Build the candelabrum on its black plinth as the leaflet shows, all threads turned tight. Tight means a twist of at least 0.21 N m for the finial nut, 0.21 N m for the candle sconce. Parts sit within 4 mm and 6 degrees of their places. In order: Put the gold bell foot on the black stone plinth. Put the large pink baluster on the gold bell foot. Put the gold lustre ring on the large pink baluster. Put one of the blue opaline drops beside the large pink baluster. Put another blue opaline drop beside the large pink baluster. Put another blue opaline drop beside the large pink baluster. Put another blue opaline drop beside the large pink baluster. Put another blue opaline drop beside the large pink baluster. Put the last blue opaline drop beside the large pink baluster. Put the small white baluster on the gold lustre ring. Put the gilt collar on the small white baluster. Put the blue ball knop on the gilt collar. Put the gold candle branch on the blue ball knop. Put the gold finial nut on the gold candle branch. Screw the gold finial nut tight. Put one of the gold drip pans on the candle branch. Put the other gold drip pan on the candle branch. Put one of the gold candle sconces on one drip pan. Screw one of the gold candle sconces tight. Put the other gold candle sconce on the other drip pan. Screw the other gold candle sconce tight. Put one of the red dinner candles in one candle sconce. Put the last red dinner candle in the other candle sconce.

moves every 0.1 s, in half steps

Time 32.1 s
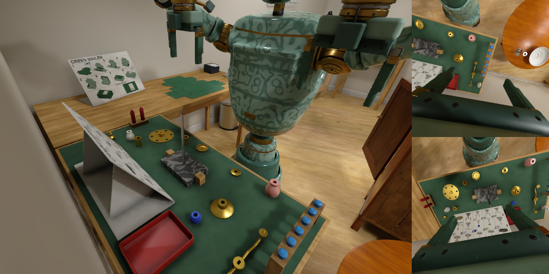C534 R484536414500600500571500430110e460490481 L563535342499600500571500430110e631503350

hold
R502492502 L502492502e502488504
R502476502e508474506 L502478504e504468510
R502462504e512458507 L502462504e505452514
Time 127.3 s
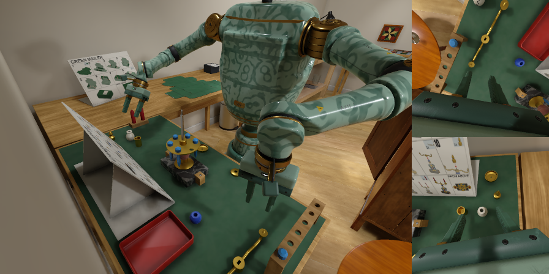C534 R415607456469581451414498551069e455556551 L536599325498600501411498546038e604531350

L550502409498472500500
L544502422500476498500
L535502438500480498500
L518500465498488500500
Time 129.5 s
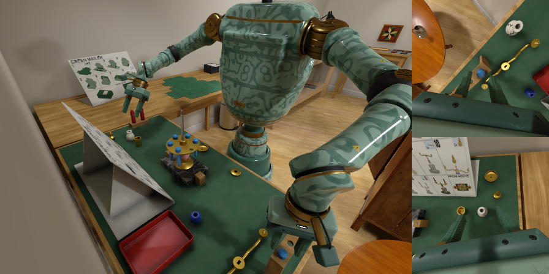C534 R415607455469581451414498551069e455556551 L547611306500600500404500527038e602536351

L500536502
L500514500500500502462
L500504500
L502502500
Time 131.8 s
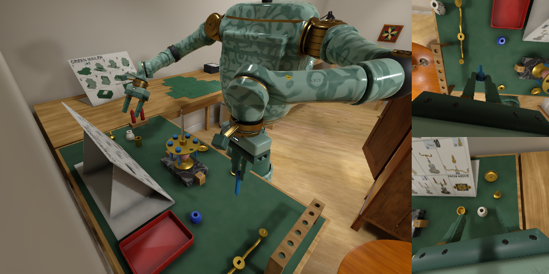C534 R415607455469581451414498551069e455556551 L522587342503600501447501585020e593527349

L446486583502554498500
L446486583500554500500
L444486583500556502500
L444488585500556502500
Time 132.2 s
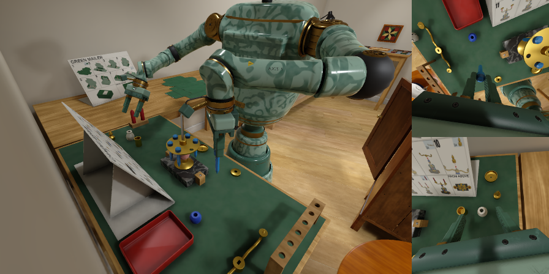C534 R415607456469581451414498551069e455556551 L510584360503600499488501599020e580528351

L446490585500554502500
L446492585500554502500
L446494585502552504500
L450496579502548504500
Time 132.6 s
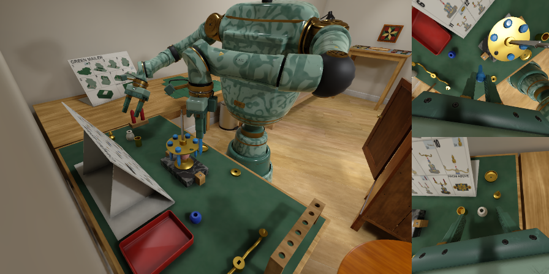C534 R415607456469581451414498551069e455556551 L497582380501600499529501596020e565529357

L457496568502542504500
L472496545502528502500
L485498525500514502500
L494498510500506502500
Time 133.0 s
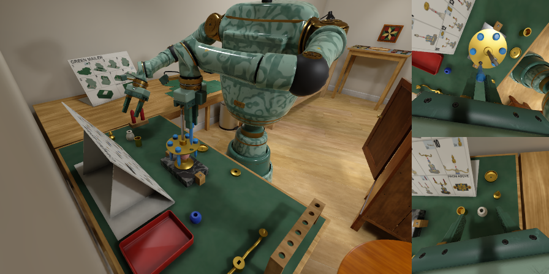C534 R415607456469581451414498551069e455556551 L490582390500600499550501586020e557531362

L498500504
hold
hold
L502498500
hold
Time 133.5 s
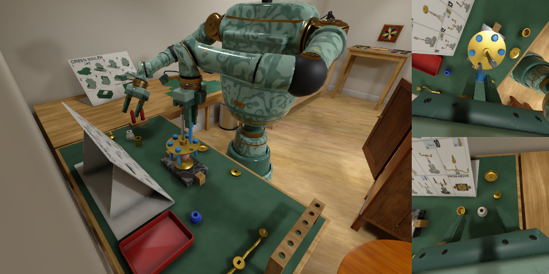C534 R415607456469581451414498551069e455556551 L490582391499600499551501586020e557531362

hold
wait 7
L504512496
L506524494502500502500
L506524494
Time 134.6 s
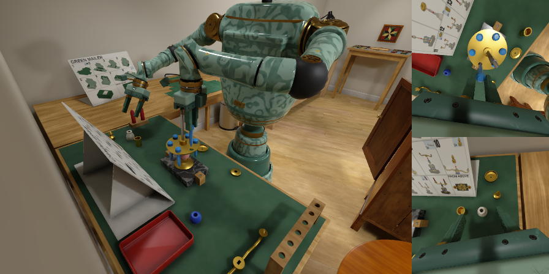C534 R415607456469581451414498551069e455556551 L491585390499600500551501586020e558533361

L504520498
L502518502
L500514502
L500508500
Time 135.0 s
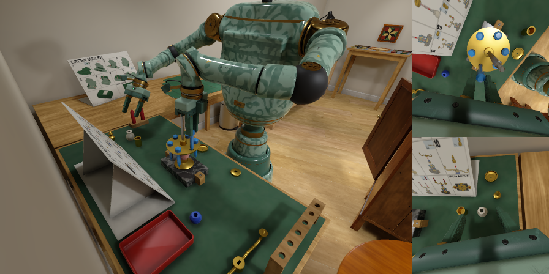C534 R415607456469581451414498551069e455556551 L491589390499600500551501586020e559536362

hold
hold
L500518500
L500538500
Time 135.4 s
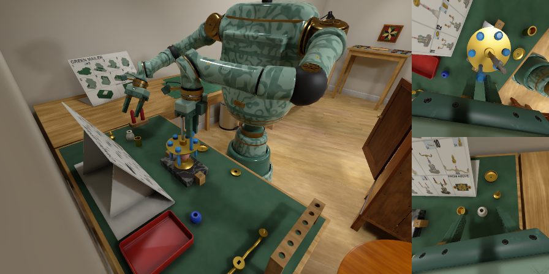C534 R415607456469581451414498551069e455556551 L491591389499600500551501586020e559538362

L502550502
L502552502
L502544500
L500532500
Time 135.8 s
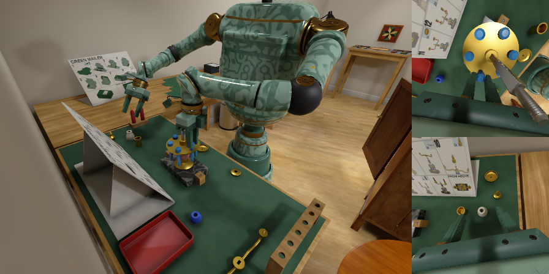C534 R415607456469581451414498551069e455556551 L491602389499600500551500586020e559545364

L500518500
L502510502500500500518
hold
hold
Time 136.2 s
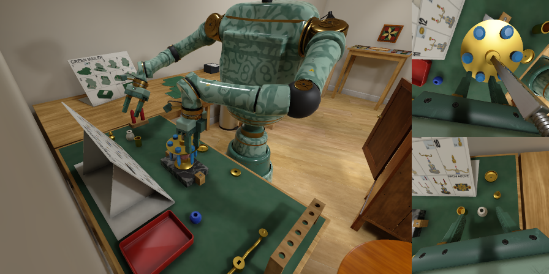C534 R415607456469581451414498551069e455556551 L491605390499600500551500586038e560546364

L500498500
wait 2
L502476500
L504454498500500500528
L518454491500494500500
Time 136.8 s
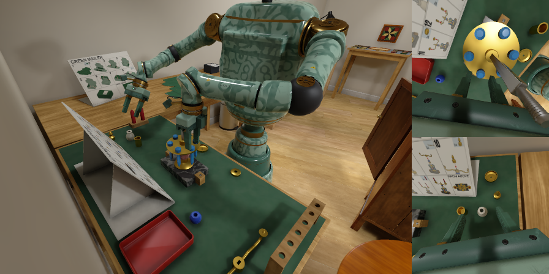C534 R415607455469581451414498551069e455556551 L491600389499600500551501586049e560543363

L537466482500486500500
L561476469500480500500
L578482458500474498500
L586484456502470498500
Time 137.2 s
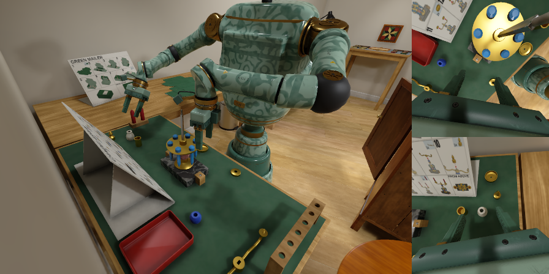C534 R415607455469581451414498551069e455556551 L503594383498600500538501593066e572539356

R500502500 L586484458502468500500
R500520500 L586484458500468498500
R502540500 L588484456500470498500
R500556502 L588484454500470498500
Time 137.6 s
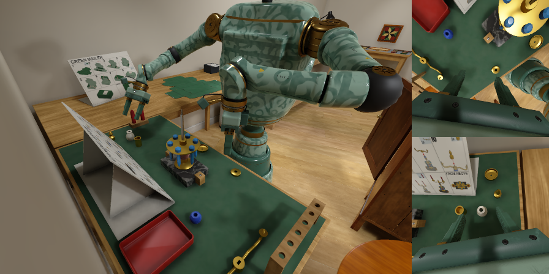C534 R415612455469581451414498551069e456558550 L522590373498600500515501599066e593534350

R500558502 L584486456502470498500
R502544500 L572488462502474498500
R502526500 L559490471500480498500
R500510500 L535494484500488498500
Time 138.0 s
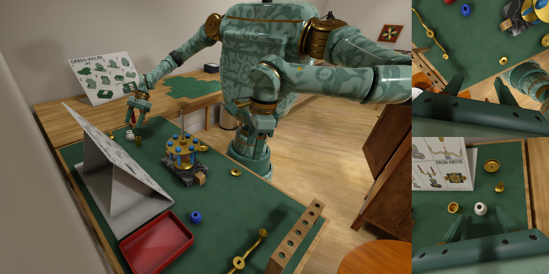C534 R415622455469581451414498551069e458563548 L538587365498600500495500600066e610530351

R500504502 L514498493500494500500
L504500498
hold
hold
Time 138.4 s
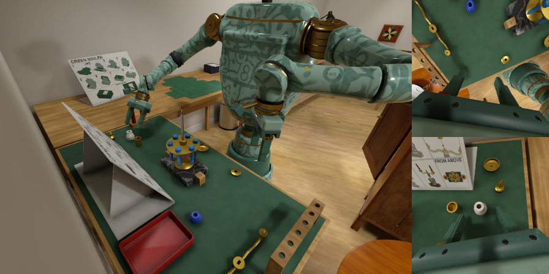C534 R415622456469581451414498551069e459563548 L540587364498600500493500600066e612530351

R498518492502498498500
R493538482
R491548478
R489548479500500500500
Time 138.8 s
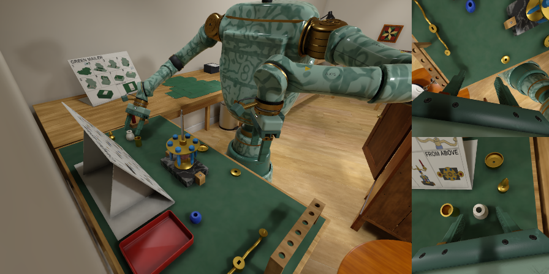C534 R413631452470582451413498550069e459567543 L540587364498600500493500600066e612530351

R493536484
R496518492
R498510498
R498506498500500500460
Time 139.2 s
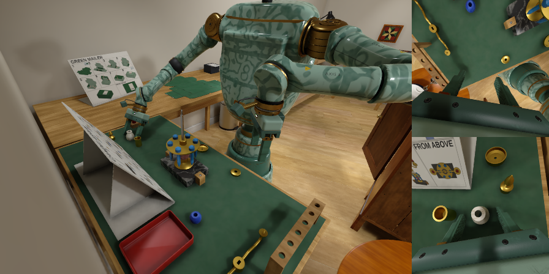C534 R412635450470582451413498550069e460570539 L540587364498600500493500600066e612530351

R500502498500500500460
R500500498500500500460
R500500500500500500490
R500500500500500500490
R500500502500500500490
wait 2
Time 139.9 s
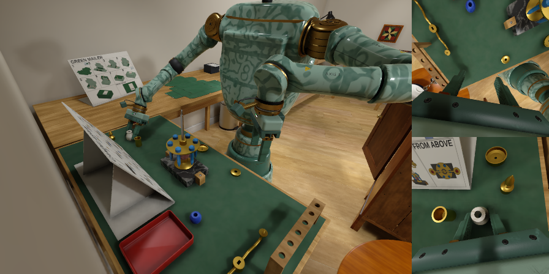C534 R412636450471582451413499550037e460570538 L540587364498600500493500600066e612530351

hold
R502474500
R508448498502500500500e492488510
R523436487504498498500e492486506 L502498500
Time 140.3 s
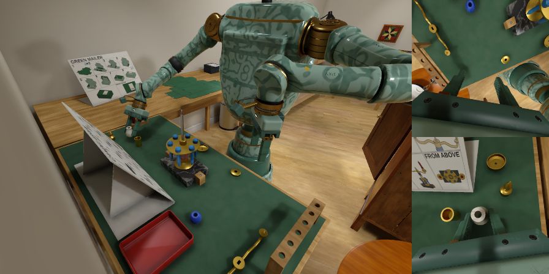C534 R413629449471583452413498550037e459569540 L540587364498600500493500600066e612530351

R543432478506496496500e490486500
R557430469506496496500
R564434467506496496500
R568436465508494496500
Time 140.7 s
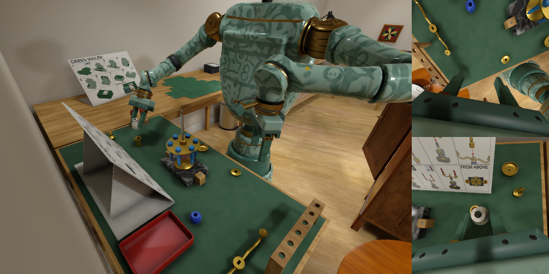C534 R426614443474586455412498547037e456566538 L540587364499600500493500600066e613530351

R570436463508492496500
R572436460506492496500
R572436458504492496500
R570440457502492498500
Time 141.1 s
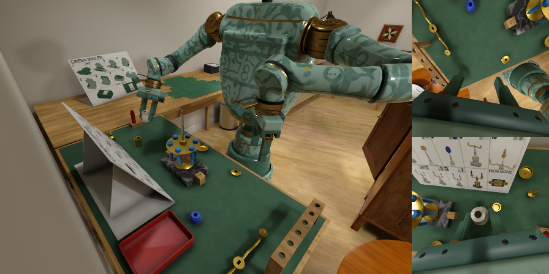C534 R441600434478588457409498542037e453566530 L540587364498600500493500600066e612530351

R570440455500492498500e491506440
R572440454500490500500e493504434
R572442454498490500500e493498432
R572440454496490500500e493492430
